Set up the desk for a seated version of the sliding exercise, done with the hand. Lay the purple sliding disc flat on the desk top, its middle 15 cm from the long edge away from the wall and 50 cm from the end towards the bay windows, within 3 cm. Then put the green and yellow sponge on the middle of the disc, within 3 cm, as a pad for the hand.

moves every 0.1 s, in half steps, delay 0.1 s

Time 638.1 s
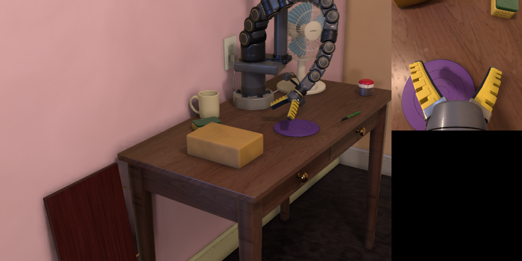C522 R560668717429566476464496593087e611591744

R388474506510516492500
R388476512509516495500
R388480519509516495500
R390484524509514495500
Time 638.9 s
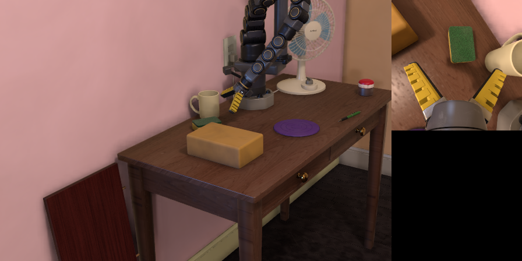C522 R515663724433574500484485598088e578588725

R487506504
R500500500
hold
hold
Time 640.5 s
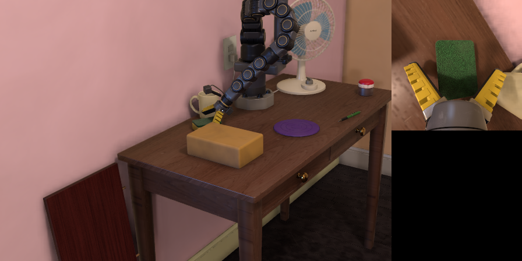C522 R502678725432573498480484597088e572608725

R500500500500500500460
R500500500500500500460
R500500500500500500460
R500500500500500500478
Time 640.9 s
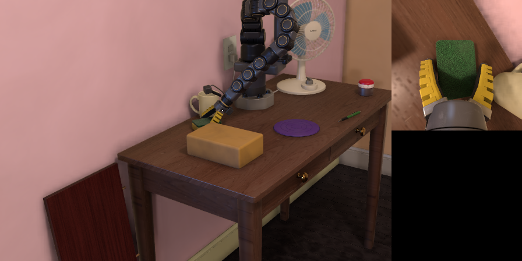C522 R502678725432573498480484597051e572608725

hold
hold
hold
R500500500500500500496
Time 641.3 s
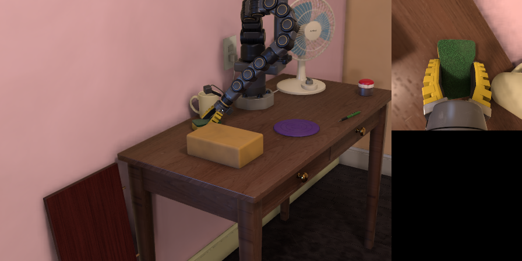C522 R502678725432573498480484597047e572608725

Re494496494
hold
Re493496492
hold
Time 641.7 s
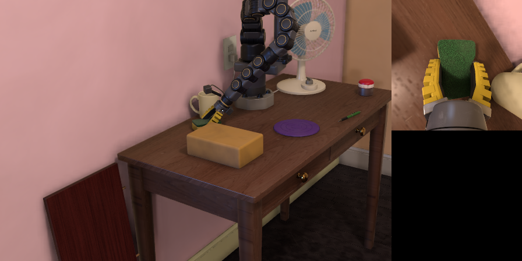C522 R502678725432573498481484597047e571607723

hold
Re493496492
R500486500
R502464499
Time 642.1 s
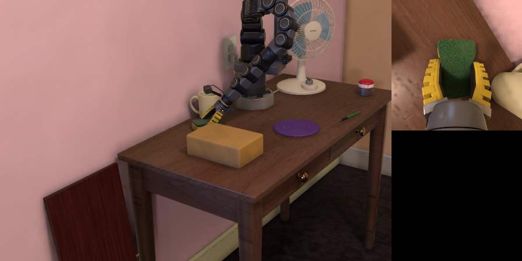C522 R502676725432573498481484597047e570605722

R510450499
R518448496
R514464497e507456502
R506484500
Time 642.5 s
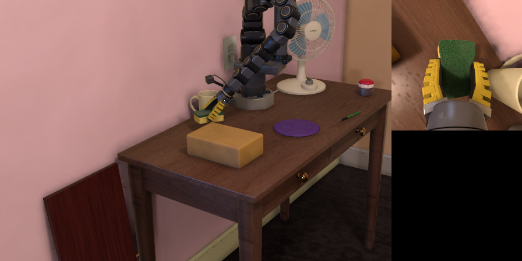C522 R504667725432573498480485597047e572595722

hold
R500500500
hold
R506500487500498500500
R518502466500496500500
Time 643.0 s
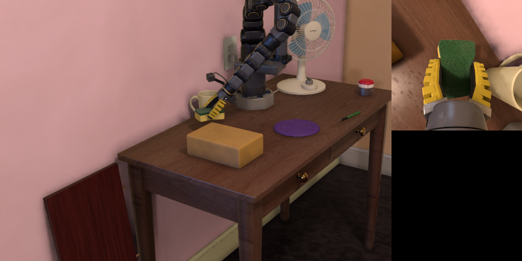C522 R505667725432573498480484597047e572594722

R545504451500494500500
R577502447499490498500
R601500455499488498500
R609498472500490500500e581496547
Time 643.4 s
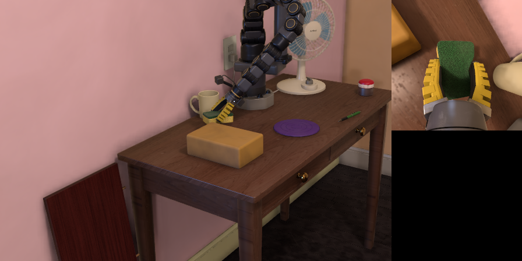C522 R517667715433574494475485596047e586595729

R611498484500490500500e576490544
R611496492500490500500e570484544
R613496498502490499500e565482543
R613498504502490499500e561482543
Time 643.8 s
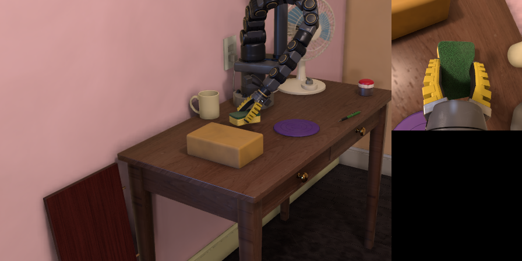C522 R544667712433573488466484593047e601592739

R614500506500490500500e555484538
R611502511500490500500e552484535
R609508512500490500500e548488528
R606514513500490500500e543496521
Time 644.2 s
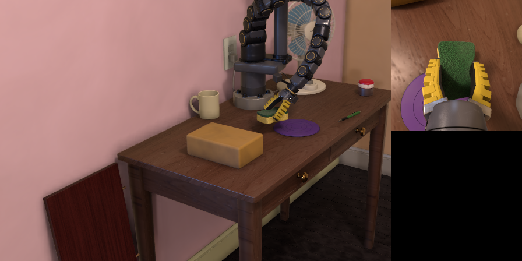C522 R565667714434573483460484590047e612589747

R582522512500492500500e532510514
R556532509499494498500e520520504
R527532504e509522495
R511528503
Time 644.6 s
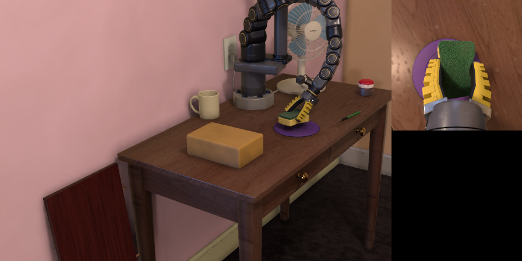C522 R581672716435573480455485588047e617592748

R501518502
hold
hold
R499500498500498500527
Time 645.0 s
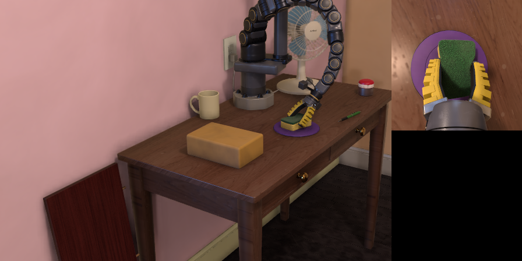C522 R581675716435574480455485588047e617594748

hold
hold
hold
R500498500500502500514
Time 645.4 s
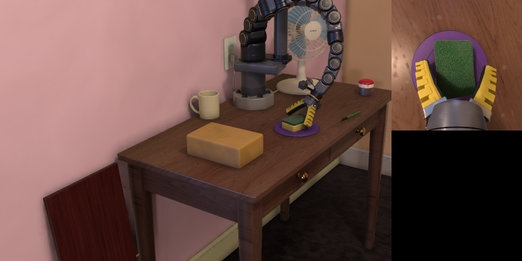C522 R581676716435574479454485588074e617594748

R511476501
R528442497500500500500
R542418488
R547408478
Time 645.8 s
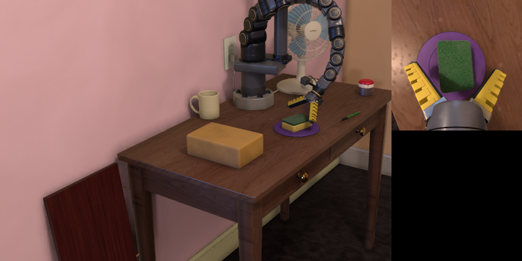C522 R586665715435574480455485588088e618585750

R548410467
R544420462
R530442469
R514474485
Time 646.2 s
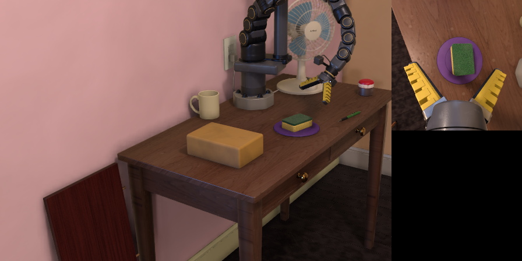C522 R596648708436574480455485588088e617573747

hold
hold
hold
hold
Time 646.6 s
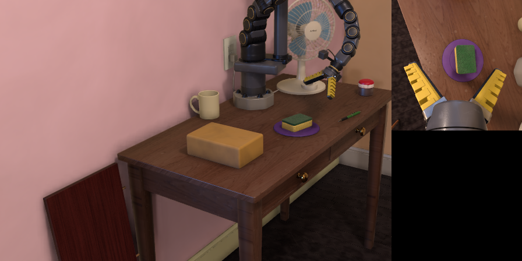C522 R596648708435574480455485588088e617573747

hold
hold
hold
hold
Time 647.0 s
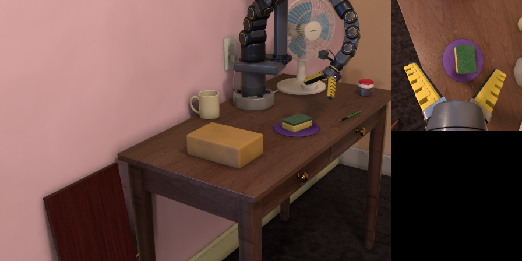C522 R596648708435574480455485588088e617573747

hold
hold
hold
hold
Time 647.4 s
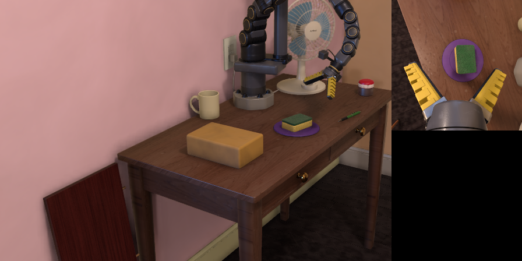C522 R596648708435574480455485588088e617573747

done
